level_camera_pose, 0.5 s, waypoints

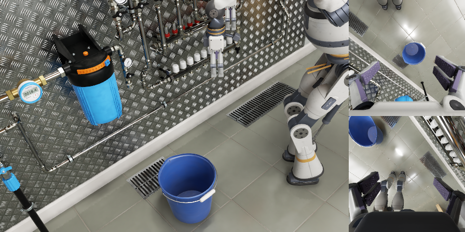R 180 677 1443, 0 100 0, 11 0 99, 120. L 87 693 1109, 0 100 0, -11 0 -99, 120. Camera 1498, -7 64 77, 99 12 0
R545669611500600500511500599120 L522673527500600500489500401120

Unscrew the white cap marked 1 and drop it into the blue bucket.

R550672607
